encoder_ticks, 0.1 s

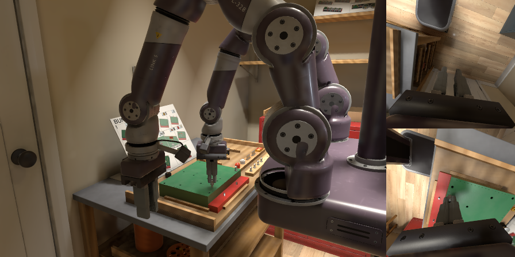R joints -21 23 32 107 -2 19 86, 370 -72 109, 0 -1 -100, 90 44 0, 5. L joints 17 10 26 120 0 25 -10, 340 275 178, -1 0 -100, -11 99 0, 20. Torso joints 764. Base. Camera -47 684 494, 52 -82 -24, -84 -54 -3
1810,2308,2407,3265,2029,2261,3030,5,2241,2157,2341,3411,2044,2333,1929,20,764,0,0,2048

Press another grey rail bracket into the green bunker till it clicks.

1778,2324,2403,3246,2047,2266,3034,0,2241,2157,2341,3411,2046,2333,1927,20,764,0,0,2048
